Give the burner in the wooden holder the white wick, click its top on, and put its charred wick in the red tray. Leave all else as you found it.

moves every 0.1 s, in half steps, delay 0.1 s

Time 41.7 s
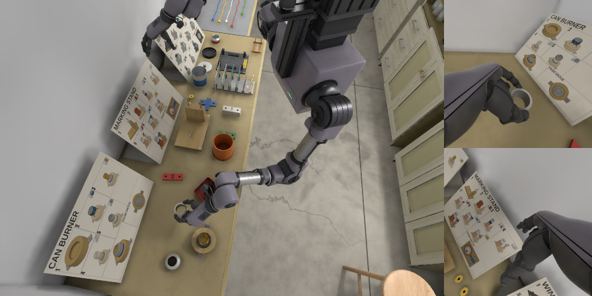C562 R437690474500600500405500470096t515488623i526605624m505606625r484606622l460602603e519606529 L465754313431563537539490591030t514485624i523425626m505457564r488459557l473461552e577746355

L549492451500466500500
L551492447500464500500
L553490447500464500500
L557490441500464500500
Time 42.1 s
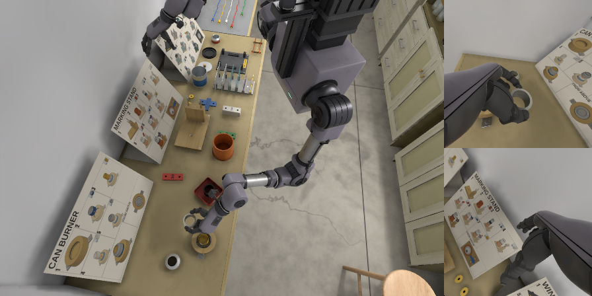C562 R437690474500600500405500470096t515488623i526605624m505606625r484606622l460602603e519606529 L475752302424563518515489598030t514485624i523425626m505456563r488458556l472461552e584746353

L557492441500468500500
L555496443500474500500
L541500457500482500500
L521500476
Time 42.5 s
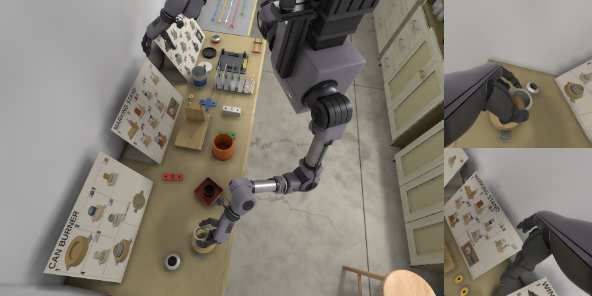C562 R437690474500600500405500470096t515488623i526605624m505606625r484606622l460602603e519606529 L487750290422562502494489599030t514485624i523425626m505456563r488458556l472461552e593745346

hold
hold
hold
L498514500
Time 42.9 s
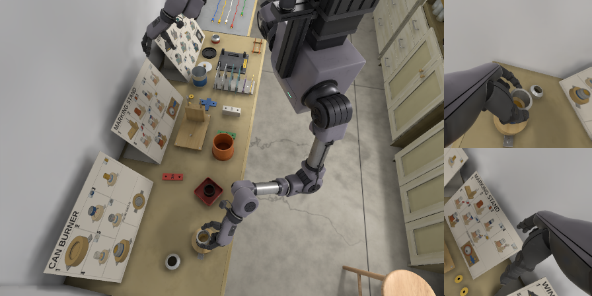C562 R437690474500600500405500470096t515488623i526605624m505606625r484606622l460602603e519606529 L488750288422562501492489599030t514485624i523425626m505456563r488458556l472461552e595744343

L496524498502500498500
L498526500t504484498m500499500r500499499l500499499
L498518500
L500520500
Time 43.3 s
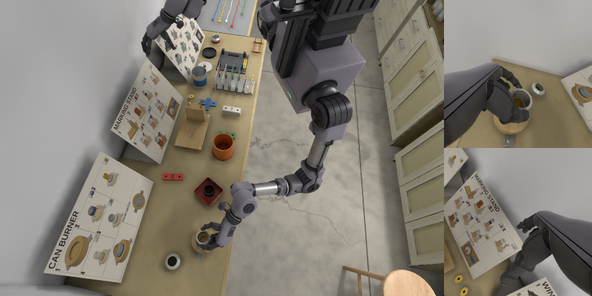C562 R437690474500600500405500470096t515488623i526605624m505606625r484606622l460602603e519606529 L487754288422563501492488599030t515485624i523425626m505455563r488457556l472460551e595745344

L500522500
L500524500
L500526500
L500526500
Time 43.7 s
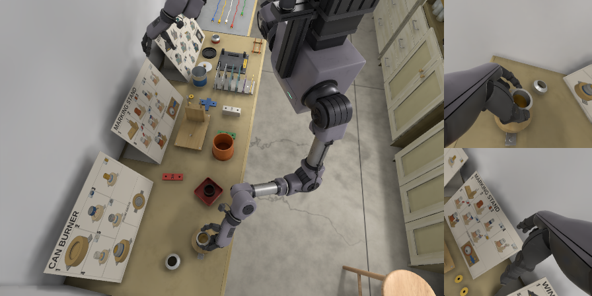C562 R437690474500600500405500470096t515488623i526605624m505606625r484606622l460602603e519606529 L487759288422563501492488599031t515485625i523425626m505455563r488457555l472460551e595745346

L502528500
L504528500502498500500
L506532500502498498500
L506528502502498496500
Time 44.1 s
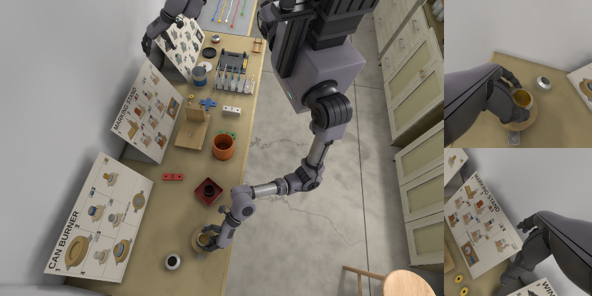C562 R437690474500600500405500470096t515488623i526605624m505606625r484606622l460602603e519606529 L488765288422563501491488599031t516485625i523425626m505455563r488457555l472460551e596745347

L510530502t501484498
L510532504504500494500t499485498
hold
L506516504502500496500
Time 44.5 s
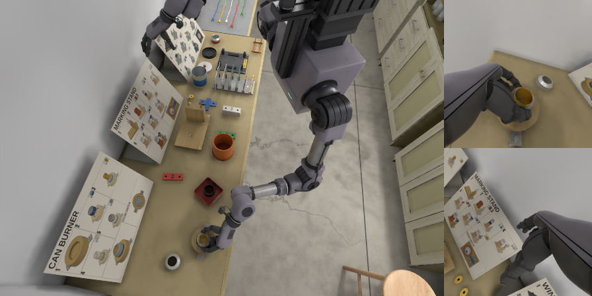C562 R437690474500600500405500470096t515488623i526605624m505606625r484606622l460602603e519606529 L488767287423564501492488599032t520486625i523424626m505455563r488457555l472460551e596745348

L500498504500500500500
L500498504
L500500504
Lt499485498i499517497
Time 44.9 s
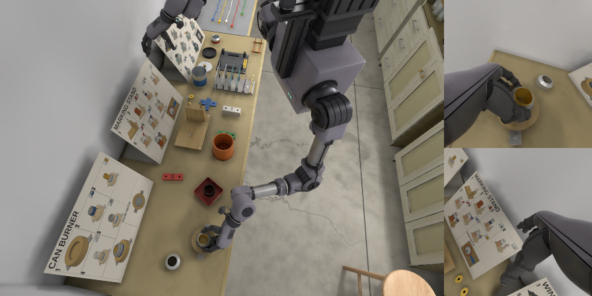C562 R437690474500600500405500470096t515488623i526605624m505606625r484606622l460602603e519606529 L488766287423563502491487599032t518486625i523423626m505455563r488457555l472460551e596746347

L500502502
Lt500489499i499513498
Lt500496500i500505500
Lt499500500i500499500
Lt499501500
Lt499501500
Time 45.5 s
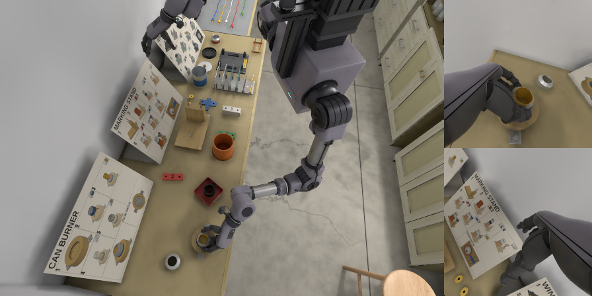C562 R437690474500600500405500470096t515488623i526605624m505606625r484606622l460602603e519606529 L488766288423564502491487599033t519486625i523421626m505455563r488457555l472460551e596746347

Lt499501500i500500499
Lt499503500i500498500
Lt498507500i500494500m500501503r500501503l500501502
Lt497510500i501490500m500502507r500503506l501502505
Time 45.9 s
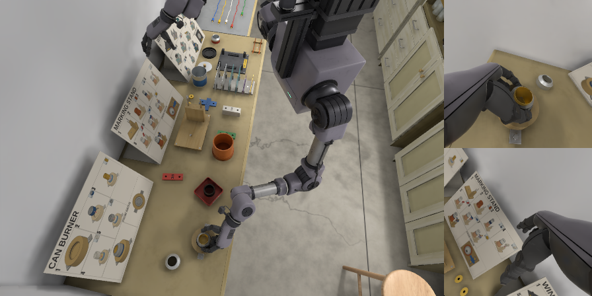C562 R437690474500600500405500470096t515488623i526605624m505606625r484606622l460602603e519606529 L488766288423564502492487599037t518489625i524419626m505455563r488457555l472460551e596746347

Lt498506500i501493500m500502507r500503507l501503506
Li500497500m500500506r500501506l500501505
Lt499499500m500500504r500500504l500500504
Li500501500m500500503r500500503
